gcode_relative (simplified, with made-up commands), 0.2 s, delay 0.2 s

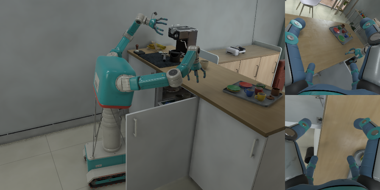R 595 -277 949, 23 0 -97, 91 -35 21, 98, tips 0 -56 123, 56 0 123, 0 55 123, -56 0 123. L 493 161 1239, 84 -48 -25, 10 -31 94, 120, tips 0 67 123, 66 0 123, 0 -66 123, -67 0 123. Base. Camera -319 -1789 1618, 28 86 -43, 95 -30 3

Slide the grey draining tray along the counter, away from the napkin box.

T1 G91 G1 X1.9 Y0.0 Z-1.2 A0.0 B0.0 C0.0 S97.9
T2 G91 G1 X2.5 Y0.0 Z-1.0 A0.0 B0.0 C0.0 S119.9
M100 (base) 34.0 -0.1 -0.4
